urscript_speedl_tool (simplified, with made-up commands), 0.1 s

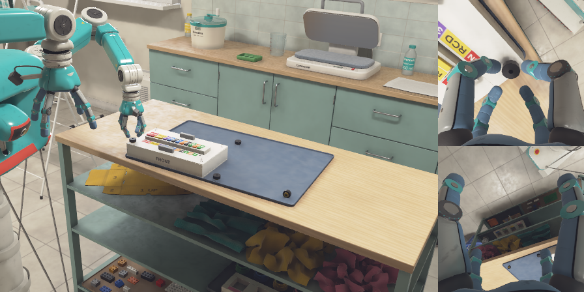R -334 389 992, 0 100 0, 26 0 97, 126, tips 0 -73 123, 72 0 123, 0 72 123, -72 0 123. L -288 657 1579, 0 100 0, -42 0 -91, 38, tips 0 26 123, 25 0 123, 0 -26 123, -25 0 123. Base. Camera 756, 1 40 91, 100 -4 0

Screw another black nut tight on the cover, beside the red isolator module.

right: speedl(in_tool([0.010, 0.000, -0.003, 0.00, 0.00, 0.00]), a=5)
right: rq_move(0)
right: set_thumb([0.000, 0.000, 0.000])
right: set_index([0.000, 0.000, 0.000])
right: set_middle([0.000, 0.000, 0.000])
right: set_ring([0.000, 0.000, 0.000])
left: speedl(in_tool([-0.008, 0.001, -0.002, 0.00, 0.00, 0.00]), a=5)
left: rq_move(178)
left: set_thumb([0.000, 0.000, 0.000])
left: set_index([0.000, 0.000, 0.000])
left: set_middle([0.000, 0.000, 0.000])
left: set_ring([0.000, 0.000, 0.000])
set_base([0.088, 0.000, 0.00])
